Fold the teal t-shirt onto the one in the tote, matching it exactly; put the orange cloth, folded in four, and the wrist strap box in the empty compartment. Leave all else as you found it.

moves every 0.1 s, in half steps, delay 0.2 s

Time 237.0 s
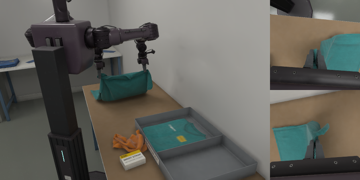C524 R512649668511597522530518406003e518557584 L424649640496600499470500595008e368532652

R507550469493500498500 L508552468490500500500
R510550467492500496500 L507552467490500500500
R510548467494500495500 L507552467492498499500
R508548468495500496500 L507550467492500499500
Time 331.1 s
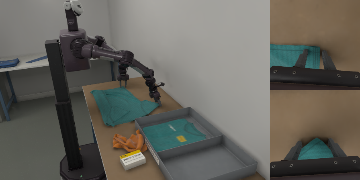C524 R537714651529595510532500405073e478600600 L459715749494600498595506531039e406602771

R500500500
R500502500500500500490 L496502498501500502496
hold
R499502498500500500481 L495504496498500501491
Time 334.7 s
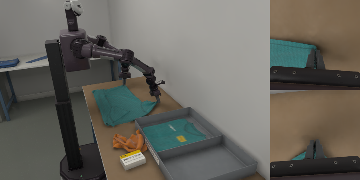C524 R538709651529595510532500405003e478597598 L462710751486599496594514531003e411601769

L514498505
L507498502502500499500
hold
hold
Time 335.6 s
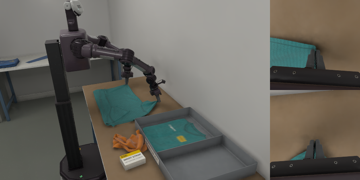C524 R538708650529595509531500405003e478597598 L467710753487599496594514531003e414601766

R477468490 L490488497502500493500
R471462489 L490486497502500493500
R467458487 L490486497501500492500
R465458487 L490486497503500490500
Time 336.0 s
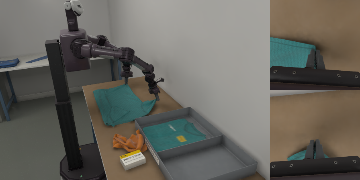C524 R535703649530595510532500405003e479593592 L466708752490599497594511531003e411600769

R463462485 L488486497504500492500
R463464485 L486486495504500492500
R462466484 L488488494503500490500
R461470485 L488490494501500492500
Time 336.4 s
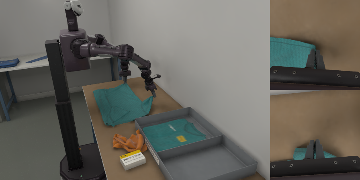C524 R528694647530595510532500405003e478586584 L464705752496600499595504531003e406598773

R458472485 L486490495502500493500
R455472484e493480475 L486490495502500493500e495498504
R454472483 L485492494502500493500
R452472481 L482492496504500492500
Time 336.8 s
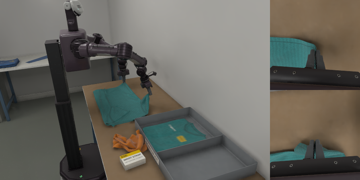C524 R520688643530595510532500405003e476582576 L462703751502600501595498531003e400597775

R451474482 L482490494503500490500
R451476482 L482492494501500492500
R450480481 L482492494502500493500
R451482482 L482494494502500493500
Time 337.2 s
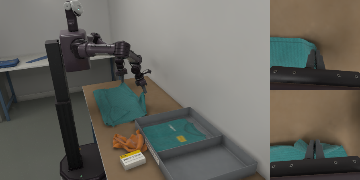C524 R509681640530595510532500405003e473579569 L459701750508600503595492531003e395596778

R448484482 L482496494502500493500
R448488482e488490481 L482496494502500493500
R451492482 L482496494502500493500
R451498482500500503500 L484498495502500493500
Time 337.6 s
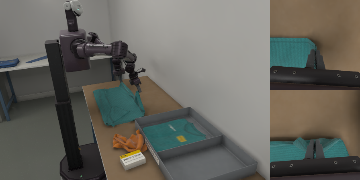C524 R498677636530595510532500405003e470577563 L455700749513599504594486531003e390595779

R449504484 L482500494502500493500
R448508482500498503500 L482502494504500492500
R450512481500500503500 L482502494504500492500
R448516482498500504500 L482502494501500492500
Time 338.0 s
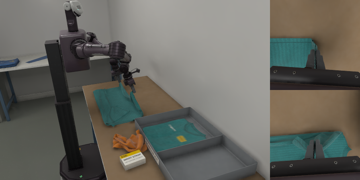C524 R488677633529595510532501405003e468577559 L452700748518598506593481531003e385595781

R446520483 L482502494501500492500
R448522482500500503500 L484504495502500493500
R448524482500500503500e489526486 L482506494502500493500
R451524482500500503500e489526486 L482506494504500492500
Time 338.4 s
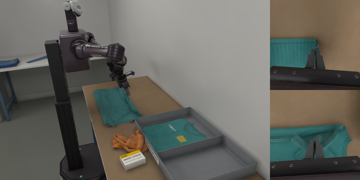C524 R477681629527596509532500405003e466580556 L448701746524597507592475530003e379595781

R452526484500500503500e491524492 L482506494503500490500
R455528484500500503500e490526490 L482506494501500492500
R456528486500500503500e485532487 L482506494502500493500
R458528485498500504500 L485506494502500493500
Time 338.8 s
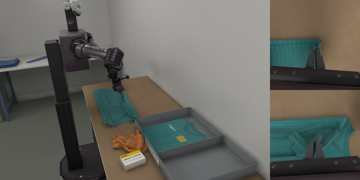C524 R466686625524597509532501405003e464585553 L444702745529595509590469530003e375594782

R459530486 L484508495502500493500
R462534487500500503500e489524496 L484510495502500493500
R462538487499500506500e484530489 L485512494502500493500
R463540488499500506500e487530493 L485514494502500493500
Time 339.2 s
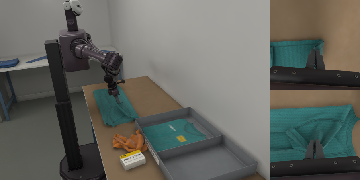C524 R457693622522597508532500405003e461591551 L441704744534593511589464529003e372594782

R466540489498500504500 L485514494501500494500
R470538491500500503500e490524497 L486512495502500496500
R477532493500500503500e484524492 L488512497502500496500
R481524495500500503500 L492508496502500496500
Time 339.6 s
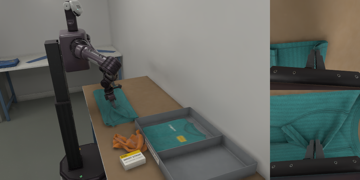C524 R449702620519598506532500405003e459597550 L438707743538592512587460529003e370595781

R486518495 L493504498
R492510496
L497500500
hold
